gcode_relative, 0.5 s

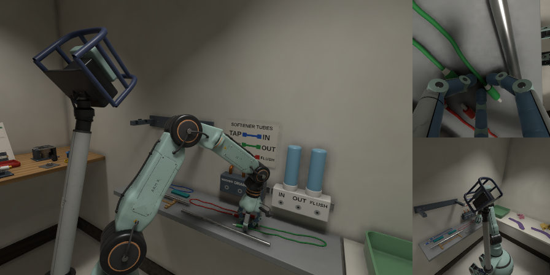R 410 -222 15, 3 10 -99, -62 78 6, 20, tips 0 -17 146, 15 9 146, -16 9 147. Base. Camera -346 -463 542, 84 51 -19, 52 -85 4

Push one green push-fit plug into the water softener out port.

G91 G1 X-0.1 Y0.6 Z-0.2 A0.0 B0.0 C0.0 S0.0
M100 (thumb) 0.0 8.6 -0.9
M100 (index) -6.8 -3.6 -0.1
M100 (middle) 6.9 -4.3 0.1
